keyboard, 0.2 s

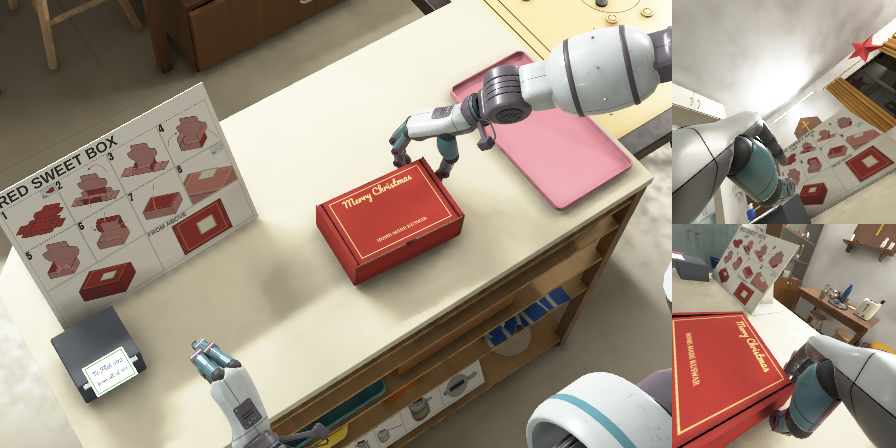R 180 1578 1059, -9 98 -19, -92 -1 39, 50, tips 22 23 153, 30 93 154, 6 93 154. L -207 1508 632, -60 38 70, 23 92 -31, 11, tips 21 -35 153, 24 -80 154, 8 -55 93. Base. Camera 1627, 1 86 51, 100 -1 0

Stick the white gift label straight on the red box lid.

L> a38 f7 s24 i1 q1 j1 x1
